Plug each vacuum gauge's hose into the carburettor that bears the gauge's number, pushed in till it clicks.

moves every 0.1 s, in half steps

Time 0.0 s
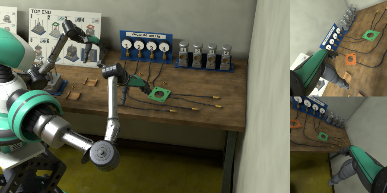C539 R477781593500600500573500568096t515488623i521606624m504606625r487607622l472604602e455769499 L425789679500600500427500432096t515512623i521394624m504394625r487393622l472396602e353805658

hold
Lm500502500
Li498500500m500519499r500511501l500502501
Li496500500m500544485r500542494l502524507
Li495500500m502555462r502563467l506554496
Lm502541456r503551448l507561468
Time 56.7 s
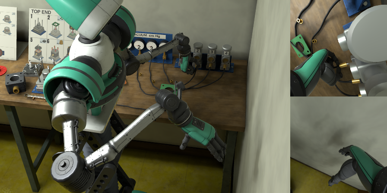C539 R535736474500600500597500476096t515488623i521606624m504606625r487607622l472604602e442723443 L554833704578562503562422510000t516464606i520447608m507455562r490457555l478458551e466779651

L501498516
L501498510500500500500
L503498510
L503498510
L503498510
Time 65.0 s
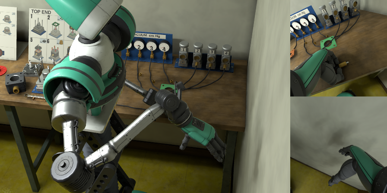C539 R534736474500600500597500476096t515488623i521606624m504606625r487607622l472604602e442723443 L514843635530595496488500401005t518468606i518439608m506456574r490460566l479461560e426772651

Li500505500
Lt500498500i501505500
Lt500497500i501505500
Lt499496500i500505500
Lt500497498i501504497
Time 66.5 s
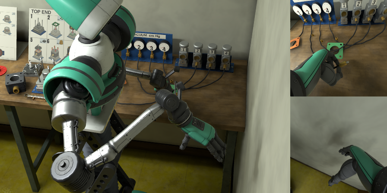C539 R534736474500600500597500476096t515488623i521606624m504606625r487607622l472604602e442723443 L520832651547587489526474407000t517464606i519447608m506456566r490460558l479460553e421770648

L516486561473452482500t503482489i504517489e505502508
L518490561473454482500t503479487i504519486m500499498r499499499l500499499e510504501
L516496561471454482500t503482489i504516489l500499499e510508497
L516496561471454482500t503479487i504518487r500499499e514504507
L516500563471454482500t504477485i505520485r500499499e518508505
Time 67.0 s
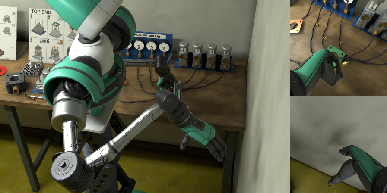C539 R534736474500600500597500476096t515488623i521606624m504606625r487607622l472604602e442723443 L525830666565576492554447435000t517464606i519447607m506455563r490458557l478458551e424771649

L518502563473454482500e521516491
L518508561471454482500r500499499e527522482
L518510561473454484500t504475483i506522482e533522484
L518512561473454484500t504474481i506523481e537520486
L518514559475454484500e539520488
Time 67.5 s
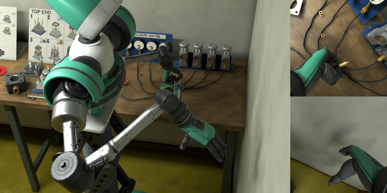C539 R534736474500600500597500476096t515488623i521606624m504606625r487607622l472604602e442723443 L530831683576565504564426476000t517463606i519447607m506455563r490457556l478458551e431776646

L517514553477460484500
L513510545483470489500
L510504535490482493500t504476483i505522482
L506500528496490498500t504480487i505519486m500499499r499499499l500500499
L503500516t503484491i503516490m500499498l500499499
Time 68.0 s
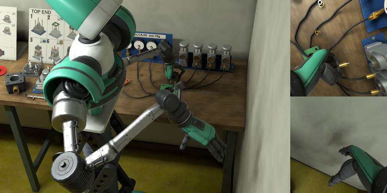C539 R534736474500600500597500476096t515488623i521606624m504606625r487607622l472604602e442723443 L533834694579559514560420502000t516463606i519447607m506455563r490457555l478458551e439779646

Lt503488494i503513493
L500500500t503487493
Li503513492m500500501l500501500
hold
hold
L501498516494504500500
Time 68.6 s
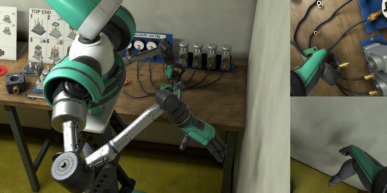C539 R534736474500600500597500476096t515488623i521606624m504606625r487607622l472604602e442723443 L533834695579559514560420502000t516464607i519447608m506454562r489456555l477458550e439779646

L502496534488508501500
L505492546486510503500t503485491i503514490r500500501l501500501
L505494548488510503500t503486492i503513491e525484548
L505494544492506501500i503513492
L504496536
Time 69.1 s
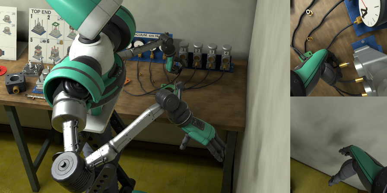C539 R535736474500600500597500476096t515488623i521606624m504606625r487607622l472604602e442723443 L534833705579561503561421505000t516464606i519447608m506454562r489457556l478458551e444776656

L504498524498500500500
L503498514
L501498510
L501500510
L503500510
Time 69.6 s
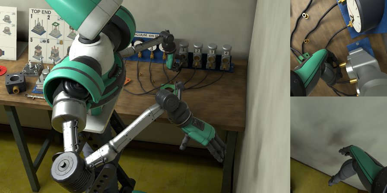C539 R534736474500600500597500476096t515488623i521606624m504606625r487607622l472604602e442723443 L535833709579562502561421506000t516464606i519447608m506454562r489457556l478458551e447775658

L503498510
L503496512t504484491i504515490
L505496514t504481488i504518487
Lt505479486i505520485
Lt505477484i505522483
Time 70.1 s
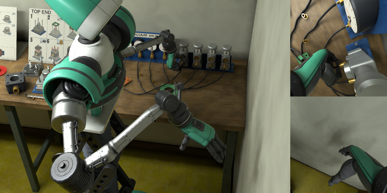C539 R534736474500600500597500476096t515488623i521606624m504606625r487607622l472604602e442723443 L536832710579562502561421506000t515463606i519447608m506454562r489457556l478458551e448775659

Lt506475482i506524481
Lt506474481i506524479
L503496510
L503494512496508498500
L503494514490516497500
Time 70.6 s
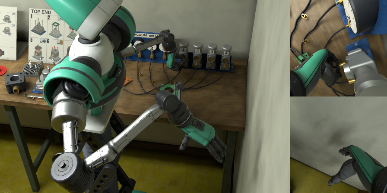C539 R534736474500600500597500476096t515488623i521606624m504606625r487607622l472604602e442723443 L535832711579561500561421506000t515462605i519446608m506454562r489457556l478458551e448775659

L507494520490516497500
L508492527492512499500
L510492529
L514490531500504498500
Lt507478484m500501500
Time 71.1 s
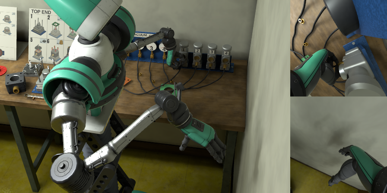C539 R534736473500600501597500476096t515488623i521606624m504606625r487607622l472604602e442723443 L536832712579561489562422507000t514459604i518443609m506454562r489457556l478458551e452772663

L509492523
hold
hold
L503494514
L501496508
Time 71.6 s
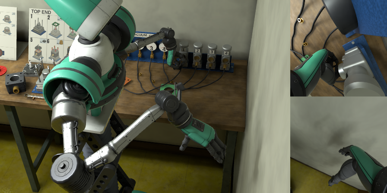C539 R534736474500600500597500476096t515488623i521606624m504606625r487607622l472604602e442723443 L536832712579561489561421507000t514458604i518443609m506455562r489457556l478458551e452773663

L498498502
L496498496t507480485
L494500494t506487491i505521485m500500503r500501502l500501501
L495500492t504500500i501505495m500502507r500502506l501501503
L495500492t502510503i499493499m500501507l501503506
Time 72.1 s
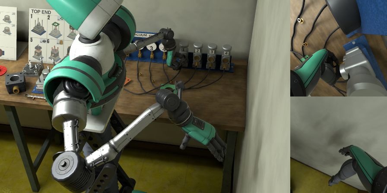C539 R535736475500600500597500476096t515488623i521606624m504606625r487607622l472604602e443723443 L536832711579560489561421506000t517461604i518444609m506457567r490458560l478459553e450773662

L493500492t502512504i499490499l501502507
L491498491t501512503i499490499m500500502r500500502
L489494491t500505500i499495500m500500502r500500502
L481486487t500500499i500499500m500500505
L471478480i500501500r500500502e461498489
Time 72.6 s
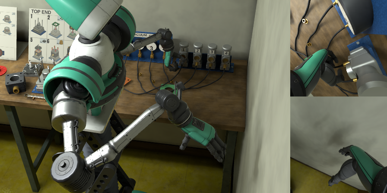C539 R535736474500600500597500476096t515488623i521606624m504606625r487607622l472604602e442723443 L532830708579560489561421506012t518472607i517434608m506457573r490459564l478461559e447774660

L458466465
L449454451i500501500
L450446439r500501501
L458444437
L466450444
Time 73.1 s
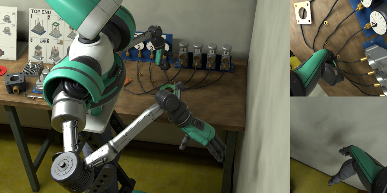C539 R534736474500600500597500476096t515488623i521606624m504606625r487607622l472604602e442723443 L521818695579560490561421506010t518471606i517435608m506457574r490459565l478461559e432774652

L473458454r500501501
L480470465
L487480477
L493490490
Ll500500501
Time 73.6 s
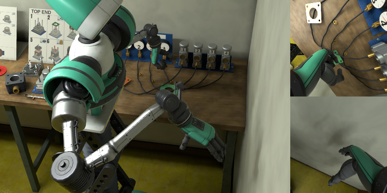C539 R534736474500600500597500476096t515488623i521606624m504606625r487607622l472604602e442723443 L516812688579560489561421506010t518471606i517435608m506457574r490460566l478461559e426773647

hold
hold
Lt503498501i500497502m500500501
Lt524486502i498479509m499499514r500500505l501500501
Lt542468495i502450507m497470546r499493531l500500514
Lt543452482i506435493m497417543r495453553l492477540
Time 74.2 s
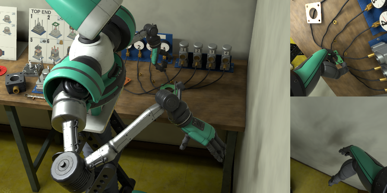C539 R534736474500600500597500476096t515488623i521606624m504606625r487607622l472604602e442723443 L517812688579560489561421506015t551452608i517399618m505445609r489459586l479462569e426773647

Lt522445470i508451485m499399514r493408534l483436537
Lt499454470i508476486m501424485r494408503l482423512
Lt491472480i505491492l488443489
Lt495490491i503497497m501494495l498482491
Lt499504506i502505505m500519512r501506504l499496497
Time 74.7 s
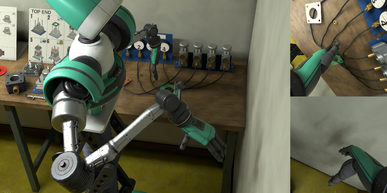C539 R534736474500600500597500476096t515488623i521606624m504606625r487607622l472604602e442723443 L517812688579560489561421506026t561398574i527361601m505353608r483361604l461385593e426773647

Lt492512515i502516513m500576514r503554517l502517509
Lt482518518i502520515m501603477r506595491l511560505
Lt476517513i501522514m501580442r506586451l517576474
Lt479510506r503546443l512555454
Lt490506503l508519459
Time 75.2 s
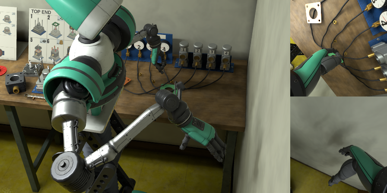C539 R534736474500600500597500476096t515488623i521606624m504606625r487607622l472604602e442723443 L517812688579560489561421506000t534419594i529388621m505460568r490463567l477463565e426773647

Lt496503500i500503501m500499493l503500482
Lt500503501r500499494
L506502496504506504500t500502500i500501500r500499495l501499498
L519506489507516512500r500499497l500500499e512492533
L531512480513528523500t499500500r500500499
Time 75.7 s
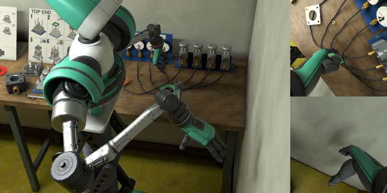C539 R534736474500600500597500476096t515488623i521606624m504606625r487607622l472604602e442723443 L519813687575565486566425499000t533422595i529390621m505460564r490462559l478462555e427772650

L542518475518538529500t499500500
L548520471520542531500
L550520471520544533500
L550518469520544533500
L550518469520542531500
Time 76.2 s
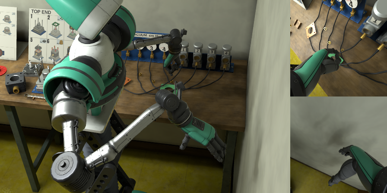C539 R534736474500600500597500476096t515488623i521606624m504606625r487607622l472604602e442723443 L530819679545586476576449459000t532422595i529390621m505460564r490463559l478462555e442769666

L544522473518538529500
L536526476516532525500
L525532484511524517500
L513538491505512508500e528496504
L504542494502504504500
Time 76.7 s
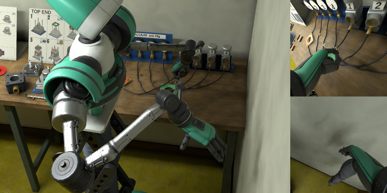C539 R535736474500600500597500476096t515488623i521606624m504606625r487607622l472604602e442723443 L536828674525594478572467439000t532422595i529390621m505460564r490463559l478462555e458767671

L500542496
L495534492
L489518483500500498500
L483506477
L481500477
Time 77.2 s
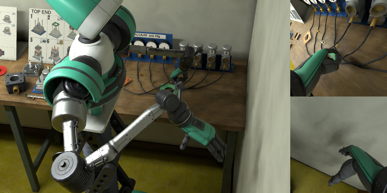C539 R535736474500600500597500476096t515488623i521606624m504606625r487607622l472604602e442723443 L534834670525594478571467438000t532422595i529390621m505460564r490463559l478462555e457768669

L483498477
L483498477
L487494479
L491486485
L494470494
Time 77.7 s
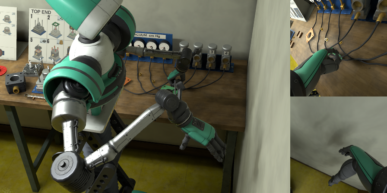C539 R534736474500600500597500476096t515488623i521606624m504606625r487607622l472604602e442723443 L530832666525594478571467438000t532422595i529390621m505460564r490463559l478462555e453769668

L498456500
L491450509e493486518
L475456518
L446470529
L419484537
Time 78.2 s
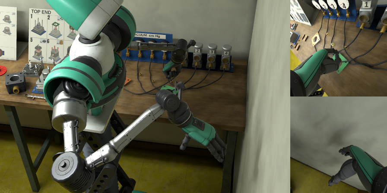C539 R535736474500600500597500476096t515488623i521606624m504606625r487607622l472604602e442723443 L523821670525594478571467439000t532422595i529390621m505460564r490463559l478462555e447765671

L401496542
L397500543e398462493
L397500543e403456488
L399500544e405454480
L399500544e410466458
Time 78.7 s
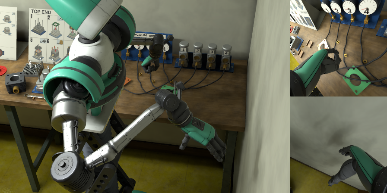C539 R534736474500600500597500476096t515488623i521606624m504606625r487607622l472604602e442723443 L496821682525594478571466439000t532422595i529390621m505460564r490463559l478462555e421756669

L399500544e418488431
L397500543e425490423
L397500541e434474438
L397500543e441462450
L399500546e452480437
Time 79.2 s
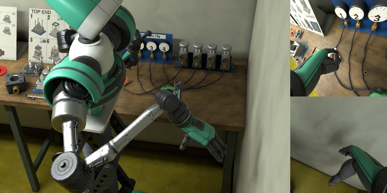C539 R534736474500600500597500476096t515488623i521606624m504606625r487607622l472604602e442723443 L470821693525594478572466439000t532422595i529390621m505460564r490463559l478462555e402749653

L407506542e471506426
L422514533e484514437
L442524522502502502500e490500469
L465534514e495498490
L483538509e502504498
